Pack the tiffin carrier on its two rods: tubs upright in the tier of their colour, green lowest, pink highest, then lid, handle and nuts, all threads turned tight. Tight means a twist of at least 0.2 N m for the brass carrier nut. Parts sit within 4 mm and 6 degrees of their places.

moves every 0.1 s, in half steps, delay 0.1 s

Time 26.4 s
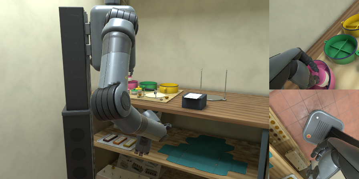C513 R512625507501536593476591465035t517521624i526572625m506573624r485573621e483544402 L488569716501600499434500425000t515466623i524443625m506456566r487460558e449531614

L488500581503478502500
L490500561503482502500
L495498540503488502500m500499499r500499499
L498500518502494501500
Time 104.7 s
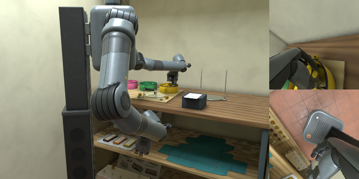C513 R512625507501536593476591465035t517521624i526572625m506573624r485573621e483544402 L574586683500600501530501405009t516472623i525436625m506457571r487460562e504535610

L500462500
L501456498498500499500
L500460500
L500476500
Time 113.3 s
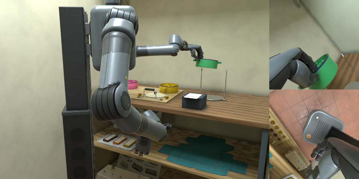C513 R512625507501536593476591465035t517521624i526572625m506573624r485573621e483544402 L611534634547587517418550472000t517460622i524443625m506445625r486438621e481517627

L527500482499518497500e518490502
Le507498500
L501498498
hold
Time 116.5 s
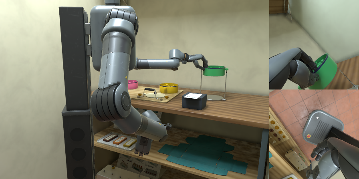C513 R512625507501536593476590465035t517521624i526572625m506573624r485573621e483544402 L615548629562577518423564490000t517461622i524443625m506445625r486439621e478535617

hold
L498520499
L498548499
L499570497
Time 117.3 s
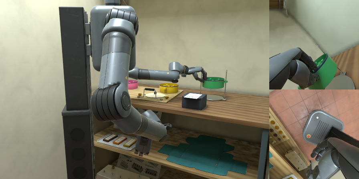C513 R512625507501537593476590465035t517521624i526572625m506573624r485573621e483544402 L615575629561577518423563490000t517461622i524444624m506446625r486439621e480549603

L499574497
L498552496
L498530496
L499512497
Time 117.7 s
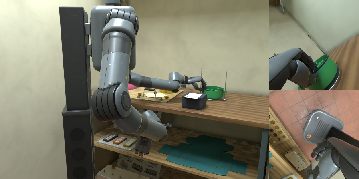C513 R512625507501537593476590465035t517521624i526572625m506573624r485573621e483544402 L615586629561577518423563490000t517461622i524444624m506446624r486439621e483554594

hold
hold
hold
L498498499500500500500t502487496i499511496m500508496r500502500
Lt500499500i500501500m500501500r500501500
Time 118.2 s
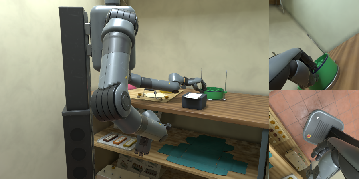C513 R512625507501536593476591465035t517521624i526572625m506573624r485573621e483544402 L615586629561577518423563490000t517461622i524444624m506445625r486439621e484554594

Lt500501500i500499500m500499500r500499500
Lt500501499i500499499m500499499r500498500
Lt500501499i500499499m500498499r500497500
Lt500502499i500499499m500498499r500496500
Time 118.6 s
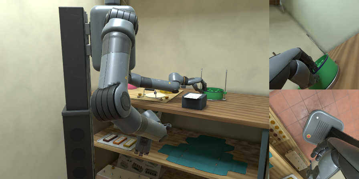C513 R512625507501536593476591465035t517521624i526572625m506573624r485573621e483544402 L615586629561577518423563490005t517463622i525440625m506443625r486438621e484554594

Lt500508501i501494500m500491500r499494500
L498498499t500510501i501493500m500492500r500496500
Lt500506501m500495500r500500499
L500500500i500499500r500502500
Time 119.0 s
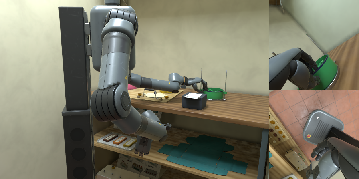C513 R512625507501536593476591465035t517521624i526572625m506573624r485573621e483544402 L615586629561577518423564490020t517471623i525434624m506435625r486432621e484554594

L500486500i500501500r500502500
L499456502
L473446504499504502500i500501500
L431462506498508503500
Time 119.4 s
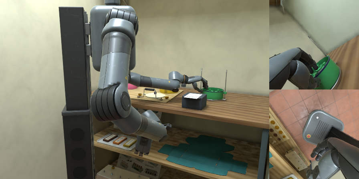C513 R512625507501536593476591465035t517521624i526572625m506573624r485573621e483544402 L614580629562577518423564490021t517472623i525434624m506435625r486434621e479550600

L404480517497512505500
L397490534497514505500
L403496550497516505500
L412498566497516505500
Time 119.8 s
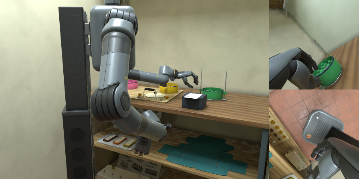C513 R512625507500536593476591465035t517521624i526572625m506573624r485573621e483544402 L594576634560579511421561496021t517472623i525435624m506435625r486434621e459538613

L420500579497516505500
L424500587497514505500e474432538
L428500589498514506500e485442529
L428500589498514506500e495444528
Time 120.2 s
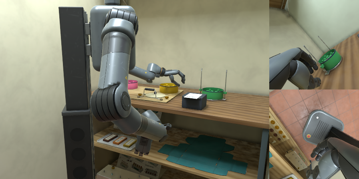C513 R512625507500536593476591465035t517521624i526572625m506573624r485573621e483544402 L576576650557582502418557504021t517472623i525435624m506435625r486434621e452523621

L429500587497514505500e505454525
L430500585497514505500
L430502585498514506500
L431500588498514506500
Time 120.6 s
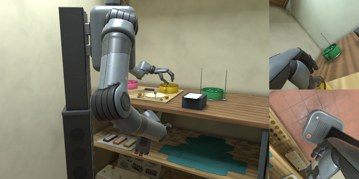C513 R512625507501536593476591465035t517521624i526572625m506573624r485573621e483544401 L559576671554584494417554514021t517472623i525435624m506435625r486434621e455514626

L438504577497514505500
L454512558498510503500
L473516533501506503500
L489508512
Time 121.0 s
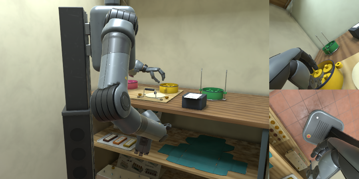C513 R512625507501537593476591465035t517521624i526572625m506573624r485573621e483544401 L548578684551585488417552519021t517472623i525435624m506435625r486434621e465517627

hold
hold
hold
hold
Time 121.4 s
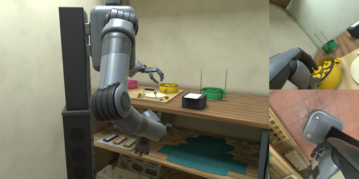C513 R512625507501536593476591465035t517521624i526572625m506573624r485573621e483544401 L547578684550586489417552520021t517472623i525435624m506435625r486434621e466517627

L502502501
L502504501
hold
hold
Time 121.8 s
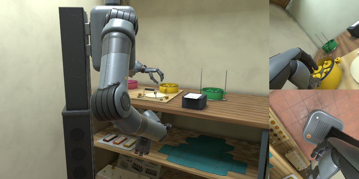C513 R512625507501536593476591465035t517521624i526572625m506573624r485573621e483544401 L547578684550586489417552520021t517472623i525435624m506435625r486434621e467518627

hold
hold
Le504514493
L501498498e506526492
Le506524492
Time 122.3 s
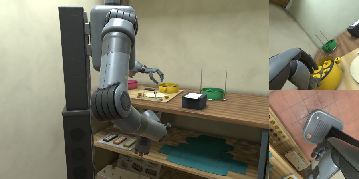C513 R512625507501536593476591465035t517521624i526572625m506573624r485573621e483544402 L547578684550586489417552520021t517472623i525435624m506435625r486434621e467520626

Le507522493
hold
hold
hold
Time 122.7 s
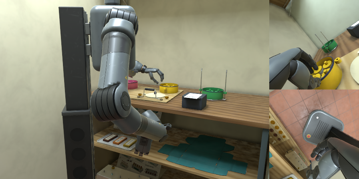C513 R512625507501536593476591465035t517521624i526572625m506573624r485573621e483544402 L547578684550586489417552520021t517472623i525435624m506435625r486434621e468523624

L500502500500502500500
L501516498
L505530496500504500500
L505534496
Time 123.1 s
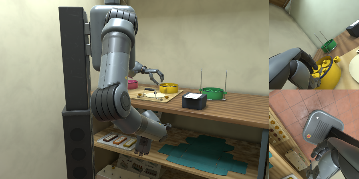C513 R512625507501536593476591465035t517521624i526572625m506573624r485573621e483544402 L548582684550586488417552521021t517472623i525435624m506435625r486434621e472525624

L503530499
L500518500
hold
hold
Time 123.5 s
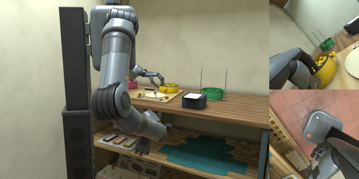C513 R512625507501536593476591465035t517521624i526572625m506573624r485573621e483544402 L548586684550586487417552521021t517472623i525435624m506435625r486434621e479527623

hold
L500500500
Lt500496500i500504500m500505500r500505500
hold
Li500504500m500505500r500506500
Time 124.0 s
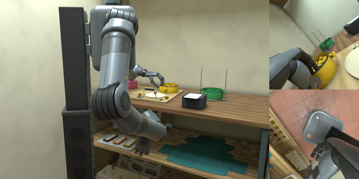C513 R512625507501536593476591465035t517521624i526572625m506573624r485573621e483544402 L548586684550586487417552521017t517470623i525437625m506437625r486436621e479527623

Lt500497500i500505500m500505500r500500499
Lt500497500m500505500r500499499
Lt500497500i500505500m500505500
Lt500497500i500505500m500505500
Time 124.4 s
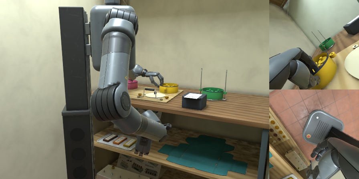C513 R512625507501536593476591465035t517521624i526572625m506573624r485573621e483544402 L548586684550586487417552521007t517466623i524442625m506443625r486436621e479527623

Lt500497500i500505500m500505500
Lt500501500i500501499m500501499
Lt501489496i499507497m500504497r500501500
Lt503476490i499513494m500507496r500503499
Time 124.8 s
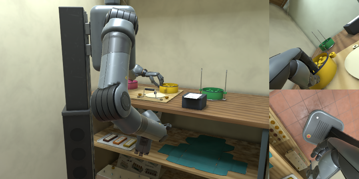C513 R512625507501536593476591465035t517521624i526572625m506573624r485573621e483544402 L548586684550586487417552521002t517464623i524446624m506446625r486437621e479527623

Lt504468485i499518492m500510495r500504499
L500486500m500510495r500505499
L499460502i499518492m500511495
L497430501498496499500t505471486m500511494e425472514
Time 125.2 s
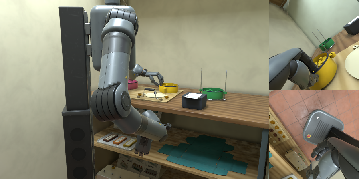C513 R512625507501536593476590465035t517521624i526572625m506573624r485573621e483544402 L548583684549586488417551521000t516462622i524445625m506446625r486437621e474525624

L497404501498494499500i498519491r500505498e416460513
L513394499499490497500i498521490
L538402497499484497500
L562416498499478497500
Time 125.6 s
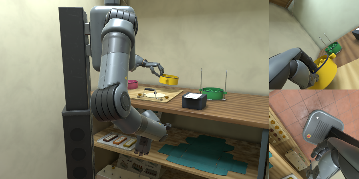C513 R512625507500536593476591465035t517521624i526572625m506573624r485573621e483544401 L551562684550586491415550514000t517462622i524445625m506446625r486438620e459516626

L577426501499476497500
L584432501499474497500
L584432501502472497500
L580432499502470497500
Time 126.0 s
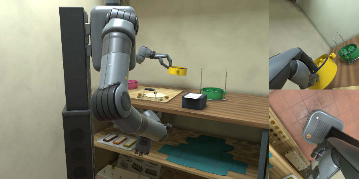C513 R512625507501537593476590465035t517521624i526572625m506573624r485573621e483544401 L570548685550586501414550497000t517462622i524445625m506447625r486438620e460508629

L582432493501470498500
L584440480501468498500
L585446463502466497500
L572460455502468497500
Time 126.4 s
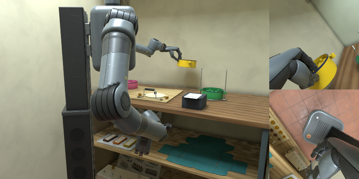C513 R512625507501537593476591465035t517521624i526572625m506573624r485573621e483544401 L588536681549586513417550477000t517462622i524445625m506447625r486439620e466495632

L551472453502474497500
L536482457501478498500
L532486459501480498500
L538486448502476497500e532484500
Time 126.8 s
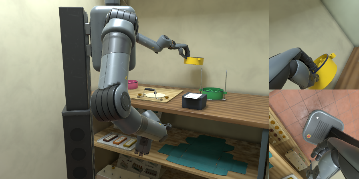C513 R512625507501536593476591465035t517521624i526572625m506573624r485573621e483544401 L598532671546586521422551462000t517462622i524445625m506447625r486439620e474478632

L546496422503468499500e531524504
L548506404503464502500e547548505
L551502399504466501500e565564501
L552500398503466499500e580576492
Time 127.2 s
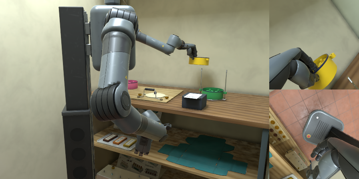C513 R512625507500536593476591465035t517521624i526572625m506573624r485573621e483544402 L608532654539586532434551444000t517462622i524445625m506447625r486439620e484487633

L552500398503466499500e596578480
L553498401503466499500
L553498401503466499500
L549498403503468499500
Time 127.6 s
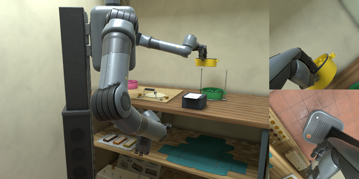C513 R512625507501537593476591465035t517521624i526572625m506573624r485573621e483544401 L618534633528587541451550429000t517462622i524445625m506447625r486439620e507503626

L545498409504470498500
L535496430504476498500e580520438
L523496452503486499500
L508496477503492499500
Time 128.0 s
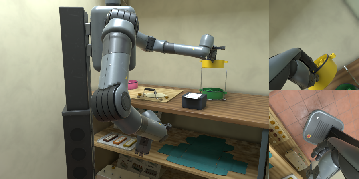C513 R512625507501536593476591465035t517521624i526572625m506573624r485573621e483544401 L626534618521586546464550422000t517462622i524445625m506447625r486439620e524508613

L501498491
L498498499502500497500
hold
hold
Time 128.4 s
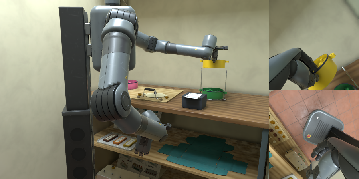C513 R512625507501536593476590465035t517521624i526572625m506573624r485573621e483544402 L626534617521586547466551421000t517462622i524445625m506447625r486439620e525509612

L498512499508504498500
L498532499515508496500
L499546502516508494500
L500548500511506495500
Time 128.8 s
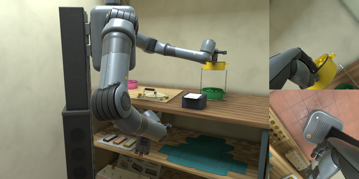C513 R512625507501536593476591465035t517521624i526572625m506573624r485573621e483544402 L627540617525582552464558427000t517462622i524445625m506447625r486439620e523512612

L498534499507502497500
hold
L498496499
hold
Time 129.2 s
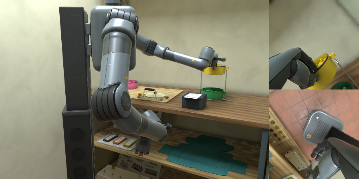C513 R512625507501536593476591465035t517521624i526572625m506573624r485573621e483544402 L627545617526580554463559428000t517462622i524445625m506447625r486439620e523514612

hold
hold
hold
L497494498
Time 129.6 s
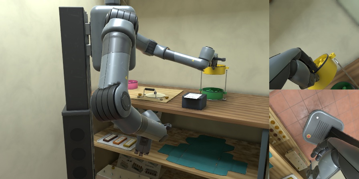C513 R512625507501536593476590465035t517521624i526572625m506573624r485573621e483544402 L627545618526581553463559428000t517462622i524445625m506447625r486439620e523514612

Lt505472486i498521489r500503499
hold
hold
L498506499
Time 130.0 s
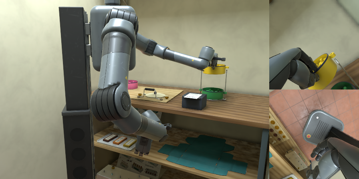C513 R512625507501536593476591465035t517521624i526572625m506573624r485573621e483544402 L627545617526580554463559428000t517462622i524445624m506447625r486439620e523514612

L498514499503500502500
L498516499
L498512499
hold
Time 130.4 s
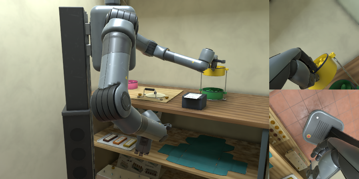C513 R512625507501536593476591465035t517521624i526572625m506573624r485573621e483544402 L626549618524580554463559429000t517462622i524445624m506447625r486439620e523515611

hold
hold
hold
L498520499e502502497
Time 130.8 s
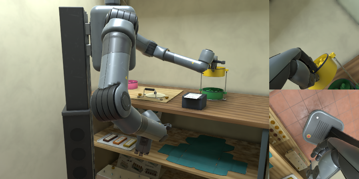C513 R512625507501536593476591465035t517521624i526572625m506573624r485573621e483544402 L626549618525581554463559429000t517462622i524445624m506447625r486439620e523515611

L498546499e504512491
L499566497e504524483
L501572498501498498500e503530478
L499572497e504528476
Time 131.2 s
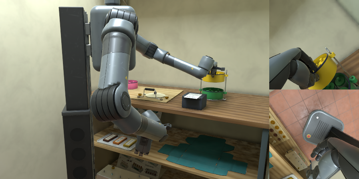C513 R512625507501536593476591465035t517521624i526572625m506573624r485573621e483544402 L627562618524581554463559428000t517462622i524446624m506447625r486439620e524520608

L498562499
L498544499
L498524499504500498500
L499510497t504473487
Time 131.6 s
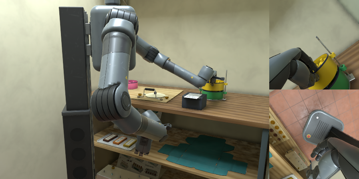C513 R512625507501536593476590465035t517521624i526572625m506573624r485573621e483544402 L627573617524580554464560428000t517462622i524446624m506447625r486439620e524524604

hold
hold
hold
L500502500499500502500t502486495i499511496m500506497r500502500
Lt501500500i500501500m500501500r500501500
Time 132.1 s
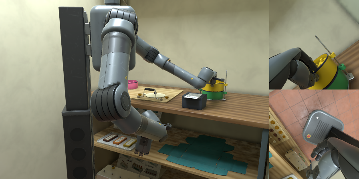C513 R512625507501536593476591465035t517521624i526572625m506573624r485573621e483544402 L627573617524580555464560429000t517462622i524445624m506447625r486438620e525524603

Lt500501500i500499500m500499500r500499500
L500502500501500498500t500501500i500499500m500499500r500498500
Lt500502500i500499499m500498499r500498500
Lt500503500i500498499m500498499r500497500
